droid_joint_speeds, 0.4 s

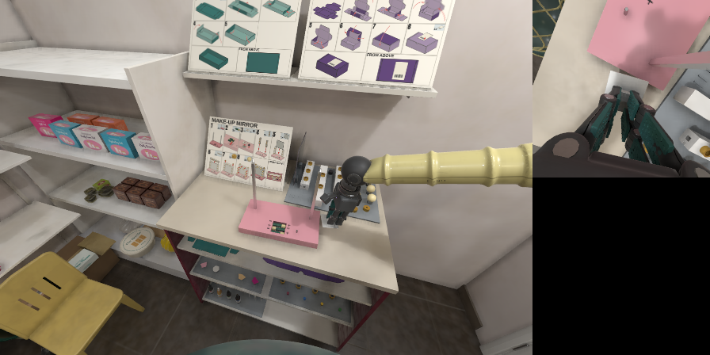R joints 117 51 51 121 93 62 -25, 640 -219 87, 8 5 -100, 100 -1 8, 13. Torso joints 677. Base. Camera 135 3 676, 78 4 -63, 5 -100 0

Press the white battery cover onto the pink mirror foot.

[-0.06, -0.40, 0.13, 0.09, 0.03, -0.04, 0.63, 1.00, 0.000, 0.000, 0.000, 0.000]
